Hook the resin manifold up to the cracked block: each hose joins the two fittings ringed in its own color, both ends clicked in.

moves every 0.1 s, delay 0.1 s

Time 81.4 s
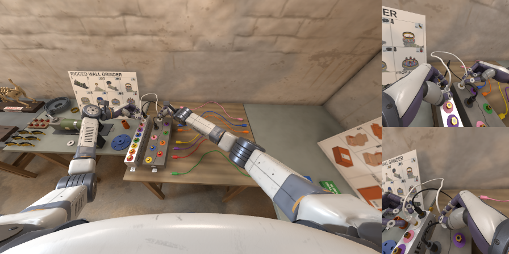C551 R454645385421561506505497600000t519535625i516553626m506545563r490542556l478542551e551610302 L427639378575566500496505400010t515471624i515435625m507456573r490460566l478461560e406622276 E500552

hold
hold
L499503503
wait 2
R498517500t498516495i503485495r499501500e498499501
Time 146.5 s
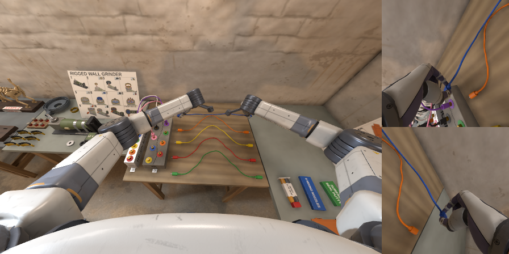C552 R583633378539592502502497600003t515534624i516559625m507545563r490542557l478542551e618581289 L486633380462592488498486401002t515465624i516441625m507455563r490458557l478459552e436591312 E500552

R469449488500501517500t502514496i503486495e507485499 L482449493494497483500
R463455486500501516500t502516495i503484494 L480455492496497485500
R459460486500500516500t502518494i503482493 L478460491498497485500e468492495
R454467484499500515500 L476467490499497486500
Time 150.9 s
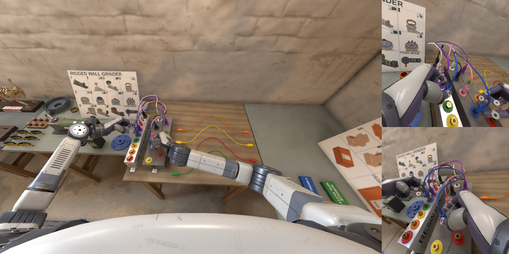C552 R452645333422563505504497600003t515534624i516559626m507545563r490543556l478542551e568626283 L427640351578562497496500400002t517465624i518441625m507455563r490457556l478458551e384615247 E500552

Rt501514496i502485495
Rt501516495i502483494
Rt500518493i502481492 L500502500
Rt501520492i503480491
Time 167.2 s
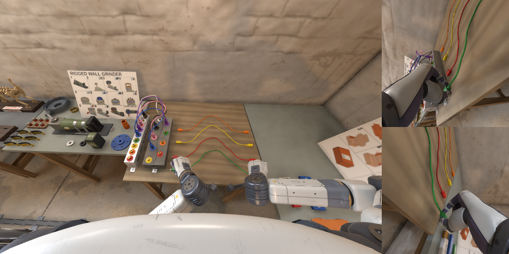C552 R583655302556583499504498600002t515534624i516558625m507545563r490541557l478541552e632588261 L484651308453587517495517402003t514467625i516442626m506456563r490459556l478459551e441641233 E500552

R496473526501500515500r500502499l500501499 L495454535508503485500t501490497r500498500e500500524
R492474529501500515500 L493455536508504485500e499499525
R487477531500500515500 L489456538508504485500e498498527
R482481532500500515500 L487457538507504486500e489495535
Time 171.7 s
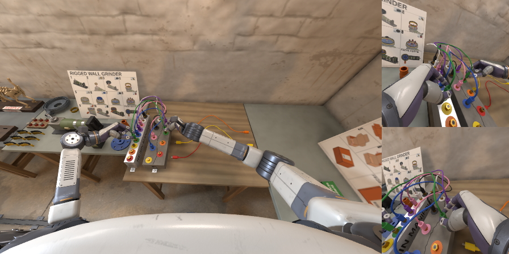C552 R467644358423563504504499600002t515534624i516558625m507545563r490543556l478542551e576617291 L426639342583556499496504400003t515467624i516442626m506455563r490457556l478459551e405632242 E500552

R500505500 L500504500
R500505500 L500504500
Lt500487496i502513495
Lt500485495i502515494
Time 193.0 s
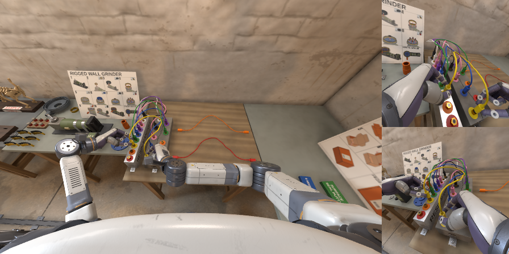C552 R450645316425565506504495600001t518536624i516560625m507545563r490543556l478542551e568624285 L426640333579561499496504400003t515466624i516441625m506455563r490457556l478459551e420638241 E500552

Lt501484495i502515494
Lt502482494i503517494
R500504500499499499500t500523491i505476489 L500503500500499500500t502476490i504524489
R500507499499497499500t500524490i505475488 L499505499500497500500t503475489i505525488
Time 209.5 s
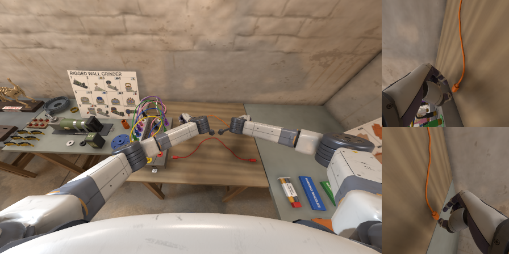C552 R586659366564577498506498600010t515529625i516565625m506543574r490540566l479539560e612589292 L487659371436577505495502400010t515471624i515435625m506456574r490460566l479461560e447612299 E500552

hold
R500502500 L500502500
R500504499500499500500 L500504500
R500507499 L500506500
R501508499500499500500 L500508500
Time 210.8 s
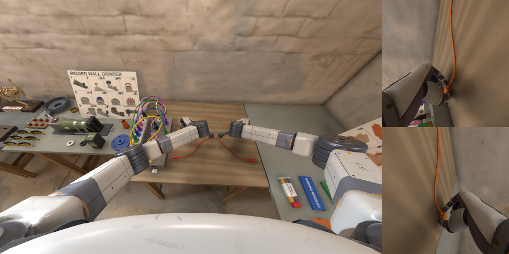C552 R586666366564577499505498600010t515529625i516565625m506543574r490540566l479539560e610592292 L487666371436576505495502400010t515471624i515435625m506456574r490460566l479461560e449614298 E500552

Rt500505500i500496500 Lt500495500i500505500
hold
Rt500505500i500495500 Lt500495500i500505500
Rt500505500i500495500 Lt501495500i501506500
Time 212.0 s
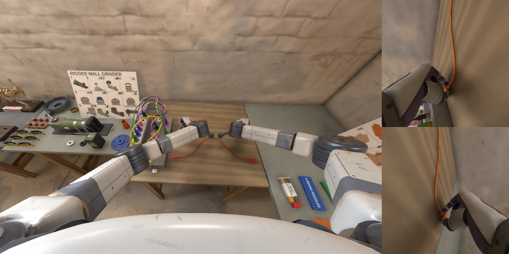C552 R586666366564577499505498600001t515535624i516560625m506544570r490540561l479540556e610592292 L487666371436576505495502400003t515467624i516441625m507456569r490460561l479461555e449614298 E500552

Rm500500497r500500497l500500498
Lm500500497l500499499
R500495500t502517494i503484494m500500497r500501498l500501498 L500495500t501492498i501507498m500500497r499499498l500499499
R500485500500500501500i503483494m500500497r500501498l500501498 L500485500500500498500l500499498
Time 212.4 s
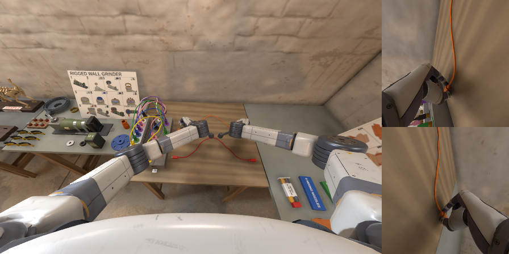C552 R586665366564577499505498600001t515535624i516560625m506544567r490540558l479540553e610592292 L487665371436577505494501400003t515467624i516441625m507456566r490459559l479460553e449614298 E500552

R501471500500500504500t502518494i503482493 L499470501500500495500m500499498
R501458500500500509500m500501497r499501499l500501498 L498458500500500492500m500499498r500499498
R500448499501500513500e525473489 L497448499499500488500i501508497l500499499e476490508
R497442499501500517500e526470487 L495443497499500484500t501492498i502509497r500499499e472490507
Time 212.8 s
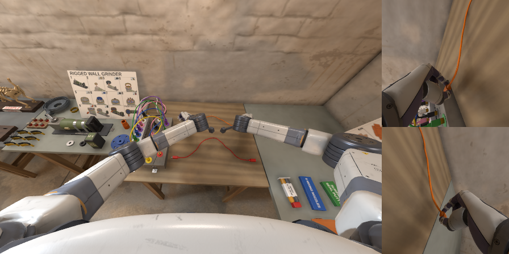C552 R586650366556583499505498600002t515535624i517559625m506545563r490541557l478541551e617584288 L487651370444583505494502400003t515466624i516441625m507455564r490458557l478459552e442612300 E500552

R492442497500500519500r500502499e522472487 L491441496499500481500t501490497i502511496r500499499e471491505
R485443496500500519500e517477489 L488443493499500481500t501487496i502512496e472493501
R477445495500500518500e511481493 L484445491498500482500t502486495i502514495m500500499
R471449494500500518500e506483498 L482449489499500483500t502484495i502515495
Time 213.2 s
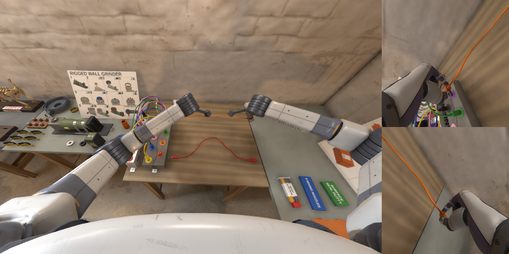C552 R578626365530595500505498600002t515535624i517559625m506545563r490543556l478542551e624575284 L483626367470595503495502400003t515466624i516441625m507455563r490457556l478458551e430609301 E500552

R466453492500500517500 L479453487499500483500t502482494i502517493
R461458491500500516500t504518494 L476459484499500484500t502483494i503517493
R455465490500500516500 L474465482498500484500
R451473489500500516500 L472473481498500484500
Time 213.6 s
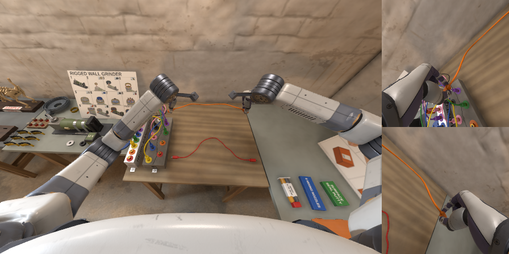C552 R561610361508600501505499600002t516535624i517559625m506545563r490543556l478542551e624571286 L474610361492600502495502400002t514466624i517441625m507455563r490457556l478458551e420608298 E500552

R447482488500500516500 L470481480499500484500
R445489488501500517500 L469490479499500484500t502485495i501515494
R444496488501500517500e485509514 L468496478499500484500t503487496i501513495
R444499487500500517500 L468499478498500483500t502492498i500508498
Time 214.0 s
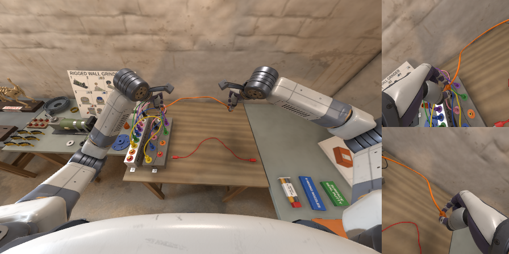C552 R539606356485599502506499600002t516535624i517559625m506545563r490543556l478542551e618574292 L463606352515599501495502400003t515466624i516441625m507455562r490457556l478458551e409613288 E500552

R445500487500500517500 L469500478499500483500
R444501487500499517500 L469501478499500483500t501493498i500507498
R445502488501499517500 L469501478499500483500t501492498i501509497
R445501488501500517500e477519512 L469501478498500483500t501493498i501508497
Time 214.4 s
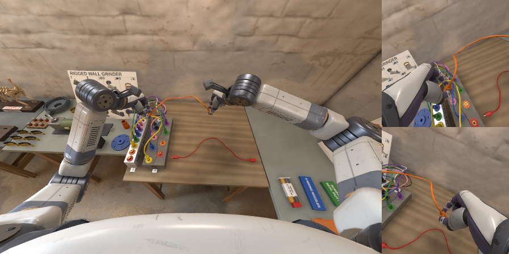C552 R518606352466594502505500600002t516535624i517559625m506545563r490543556l478542551e610580297 L453606345535594500495502400003t515466624i516441626m507455562r490457556l478458551e400619272 E500552

R444501487500500518500e474520512 L468502477499500483500
R444501487500500517500e471522511 L468502478499500484500
R443504487501500517500e469527508 L468504478499500483500
R444507488501500517500e468530504 L469506478499500483500t501491498i501509498
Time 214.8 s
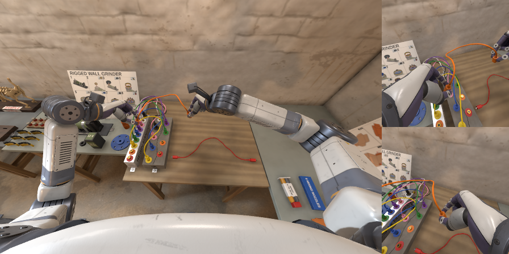C552 R492607346442582503505500600002t516535624i517559625m506545563r490543556l478542551e599589302 L439606335558581499496501400003t515466624i516441625m507455562r490457556l478458551e396624254 E500552

R447516488500500517500e469535498 L471514479499500483500t501492498i501508498
R450524488500500517500e470539492 L472521480499500483500
R454534489501500515500e472541486 L475529482499500485500
R460542491501500511500e474539483 L478536484499500490500
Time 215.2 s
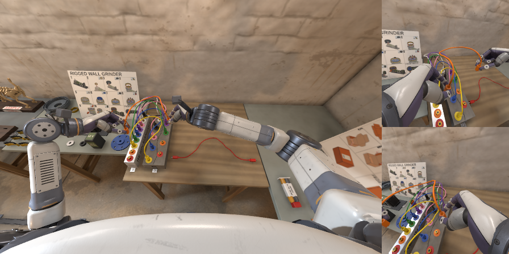C552 R474614342428569503505501600002t516535624i517559625m506545563r490543556l478542551e586603299 L430613328573568498496501400003t515466624i516440626m507455562r490457556l478458551e401629238 E500552

R470546493501500507500e479533482 L484540488499501494500t500493498
R481548496e486526482 L491542493
R491544498e493520484 L496538497
R498538500 L499532499
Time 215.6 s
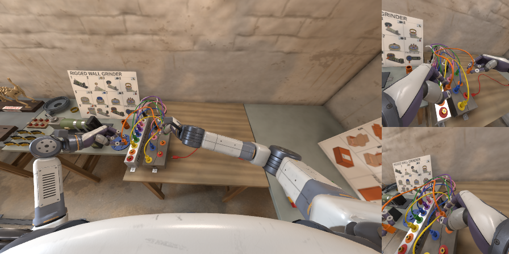C552 R465632340423564503505500600002t516535624i517559625m506545563r490543556l478542551e580614293 L426629324577564497495500400003t515466624i516440626m507455562r490457556l478458551e407632230 E500552

R501529500 L500525500
R501520500 L500517500
R500512500 L500511500
R500507500 L500506500
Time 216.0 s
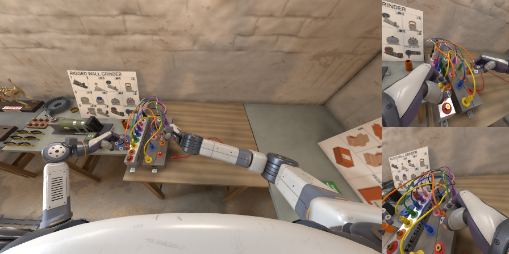C552 R465642340423564504505500600002t516535624i517559625m506545563r490543556l478542551e580618289 L425637324577564497495500400003t515466624i516440626m507455562r490457556l478458551e409633228 E500552

R500503500
L501501500
R500500500
hold
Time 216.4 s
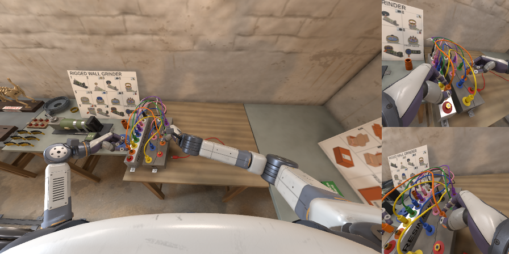C552 R465642340423564504505500600002t516535624i517559625m506545563r490543556l478542551e579618289 L426637324577564497495500400003t515466624i516440626m507455562r490457556l478458551e409633228 E500552

hold
R500502500498500499500t504519493i502481492 L500502500502499498500i502509497
R500504500497500498500t504520492i502480492 L500505500504499496500
R500505500t504521492 L500506500t501492498i502510497
R500505500 L500505500502500498500
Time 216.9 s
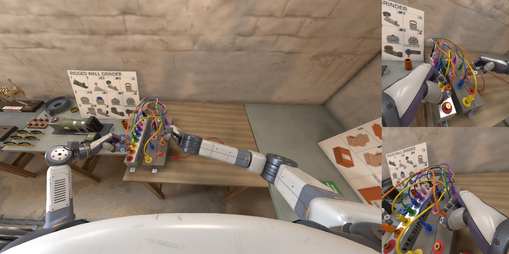C552 R465643340425566502505503600001t517535624i516559625m506545563r490543556l478542551e579618289 L426638324579562499496504400003t515466624i516441625m507455562r490457556l478458551e411634227 E500552

R500505500 L500505500
R500505500 L500505500
R500504500 L500504500
R500504500
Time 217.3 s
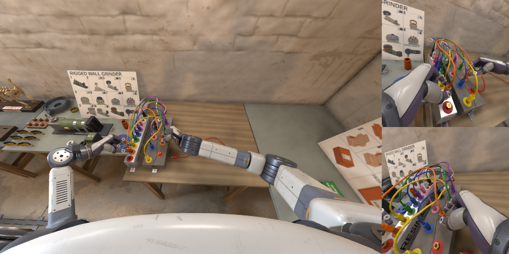C552 R465645340424566502505503600001t518535624i516559625m506545563r490543556l478542551e579619289 L426640324579561500496505400003t515467624i516441626m507455562r490457556l478458551e412635226 E500552

Rt501520492 L500502500
Lt500489496i501511496
Lt500486495i501513495
Rt499520492 Lt501484495i502515494
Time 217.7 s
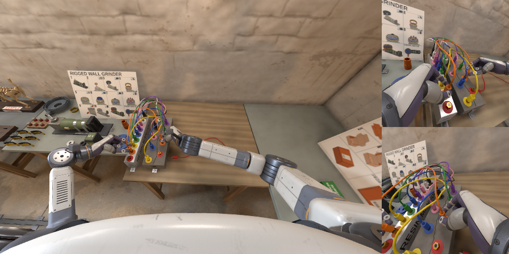C552 R465645341424565502505502600001t519536624i516560625m506545563r490543556l478542551e579619289 L426640324579561500496505400003t515466624i516441625m507455562r490457556l478458551e412635226 E500552

Lt501483494i503517493
Lt501481493i503519492
R500501500t499519493 Lt502480493i504520492
R500498500t498518493
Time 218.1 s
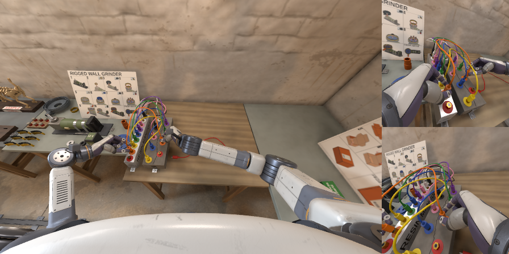C552 R465645341424565502505503600001t518536624i516560625m506545563r490543556l478542551e579619289 L426640324579561500496505400002t515466624i518442625m507455562r490457556l478458551e412635226 E500552

R500496500e501495505
R500495500e501494506 Lt501482494i500517493
R500495501e501496504 Lt501480492i499519491
Rt501517494i503481493e500499501
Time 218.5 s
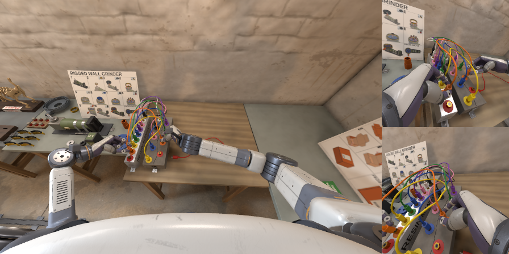C552 R465643341425566502505503600001t515535624i516560625m506545563r490543556l478542551e579617290 L426641324579561500496504400002t516466624i521442625m507455562r490457556l478458551e412635226 E500552

hold
hold
hold
R500500500503499500500t502519493i504480492 Lt502480493
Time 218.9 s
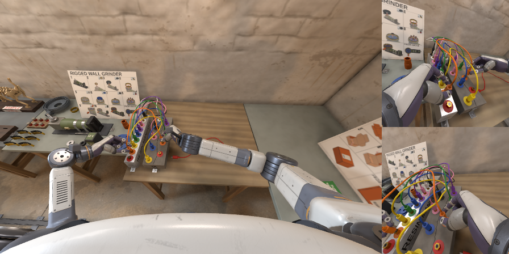C552 R465643341425566502505503600002t515535624i516560625m506545563r490543556l478542551e579617290 L426641324579561500496504400002t516466624i522443625m507455562r490457556l478458551e412635226 E500552

R500501499505499500500i504479491
R500502499t502520493
R500504500502500501500 Lt503480493
R500504501
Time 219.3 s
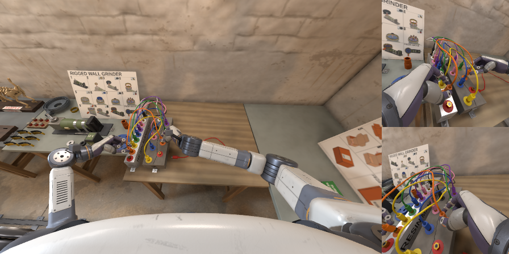C552 R464644340424565504504498600002t515535624i517559625m506545563r490543556l478542551e579618289 L426641324579561500496504400002t516466624i522443625m507455562r490457556l478458551e412635226 E500552

R501506500
R501504500
R500504500
R500503501 Lt504479493
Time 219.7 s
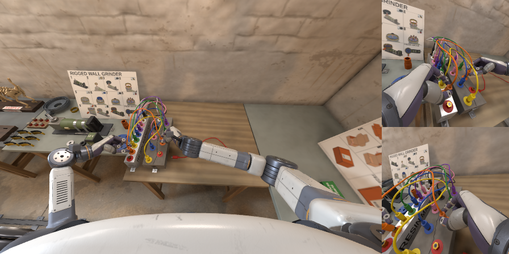C552 R464645340424565505504497600002t515535624i517559625m506545563r490543556l478542551e579619288 L426641324579561500496504400002t517466624i522443625m507455562r490457556l478458551e412635226 E500552

hold
hold
R501505501500498499500t503526489i504475488 L500500502t504474489i498524488
R501508501500495499500t503527488i504474487 L499501502t504481493i497519492
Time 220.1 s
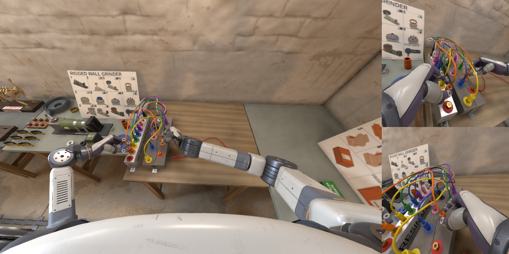C552 R464646341424565504502497600001t516535624i516559625m506545563r490543556l478542551e579619288 L426640325579561500496505400002t517466624i520442625m507455562r490457556l478458551e412635227 E500552

R501509502500492499500 L499503501500498500500t504488496i496512495
R501510502499491499500t502527488i505474488 L498506500500496500500i499511496
R501510502499493499500 L499507499500492500500t502486496
L500507498500490500500t500484495i502514495
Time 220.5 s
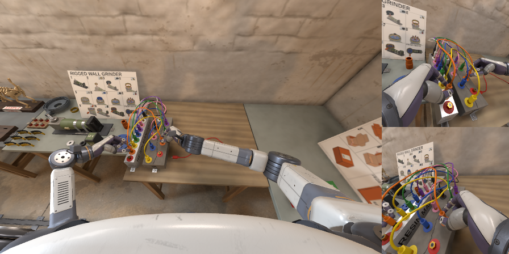C552 R465646341424565497493497600001t518536624i516559625m506545563r490543556l478542551e582615291 L425642325579561504502505400002t521466624i516441625m507455562r490457556l478458551e414635225 E500552

R500509498499504499500t499526489 L501506498499492500500t498482493i503518493
R500509497499510499500 L500505499499497500500t498480492i504521491
R499508497499510499500 L500505501499505500500t497478491i504524490
R499508498499507499500 L499505502499510500500t497476489i504527487
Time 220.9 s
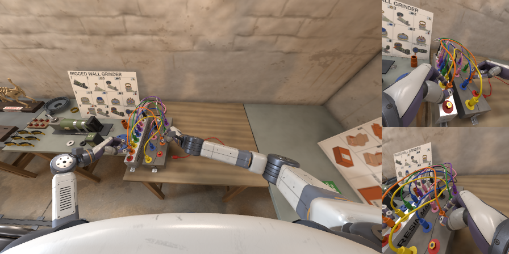C551 R465647341424565504502497600001t518536624i516559625m506545563r490543556l478542551e580619288 L425642325579561507504505400001t522464624i520441626m507455562r490457556l478458551e416636223 E500552

L500504503499510500500i501528486
L500503502499507500500
Rt498526489i505473487 Li504527487
Lt496477490
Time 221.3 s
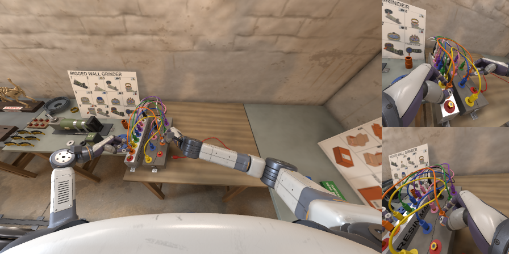C552 R465647341424564505504497600001t518536624i516559625m506545563r490543556l478542551e579621287 L425642325579561500497505400001t521464623i516441625m507455562r490457556l478458551e412635227 E500552

hold
hold
R500506499 L500503500
R499503499t498520492i504479491 L500501500t496482493i504521491e503501501
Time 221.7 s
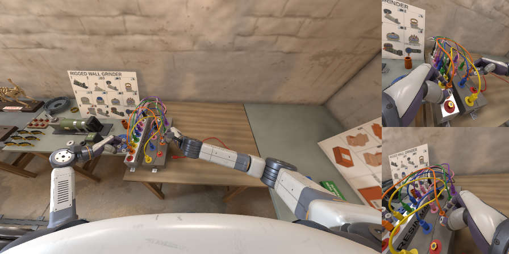C552 R465646341424564505504497600001t518536624i516559625m506545563r490543556l478542551e579621287 L425642325579561500497505400001t521464623i516441625m507455562r490457556l478458551e412635227 E500552

R499502500t499507498i501493498 Lt498494498i501507498
R499502500t500499500i499501500 L500501499t500501500i500499500
R500501500t500497500i498503500 Lt501502500i499497500
R500501500 L500500500t500502500
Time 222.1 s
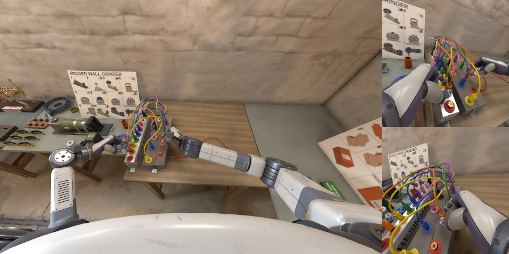C552 R465647341424565505504498600004t518534624i515561625m506545563r490543556l478542551e579620287 L425642325579561500496504400004t521465624i516438626m507455562r490457556l478458551e413635227 E500552

R499498500 L500497501
R499494500 L501493501
R499490500t500499500m500500502r500499502l500499501e501495506 L501489500
R499489501t499498500m500499505r500498504l500499503e501494507 L501488500
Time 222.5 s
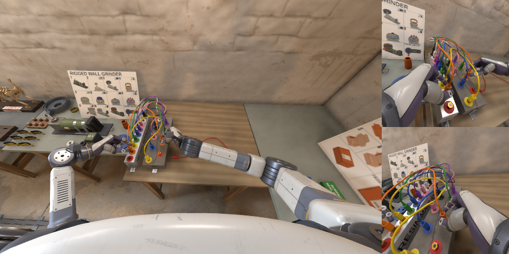C552 R465645340424565505504498600006t517532624i515563625m506545563r490543556l478541551e579620288 L425640325579561500496504400006t521467624i515437625m507455562r490457556l478458551e412635227 E500552

R500492501m500500504r500499504 L501491500m500500501r500500501l500500501
R500496500t498499500m500500504r500499504l501499506 L500495501t498501500m500500502r500502502
Rm500500504r500500504l501499504 L500497500t497502501m500501507r500502506l501502505
Rm500501504l500500503 L500499500t496502501m500501505r500500504l500502503
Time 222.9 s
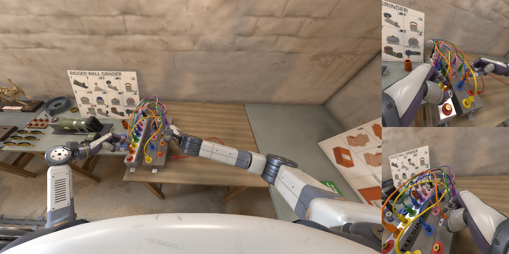C552 R465642341424565505504498600007t516531624i515563625m506544569r490541562l479540557e579618289 L426637325579561500496504400006t519468624i515437625m507456567r490459560l478459554e411634228 E500552

Rm500501503r500500502l500500502 Lt497502501m500503505r500501503l501502505
Rm500500502r500500502 Lt498501500m499500505r500500502l500501504
Rm500500502r500500502l501499502 Lt498500500m499500505l501501504
Rt499504500i500495500m500499503r500499502 Lt498495500i500505500m499499504r500500504
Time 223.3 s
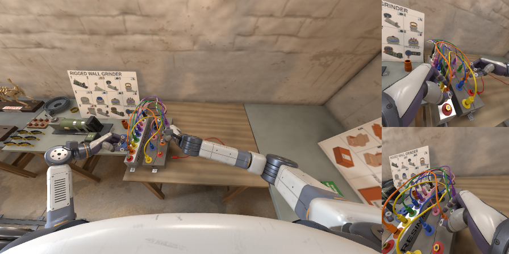C552 R465642341424565505504498600008t516531624i515563625m506544572r490541564l478539558e579618289 L426637325579561500496504400007t516469624i515437625m506457572r490459562l478461558e412634227 E500552

R500500501m500499503r500499502 L501501501t499495500
Rt500504500i501495500 Lt500495500i501505500
R500501501t500504500i501495500 Lt500495500i501505500m500500501
Rt500504500i500495500 Lt500495500i501505500
